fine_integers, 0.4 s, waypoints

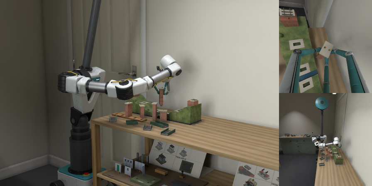R 432 351 932, -44 46 -77, 73 68 -2, 13, tips 0 -21 199, 4 8 196, -4 8 196. Camera 1770 -1703 1390, -59 79 -18, 80 60 0
43192,35129,93244,-9971,-22704,-3364,1300,0,-2075,19868,449,790,19591,-421,780,19597

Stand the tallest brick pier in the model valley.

51793,31554,95203,-15655,-20105,-5198,1987,0,1191,18563,-447,-1788,18683,467,-1799,18692
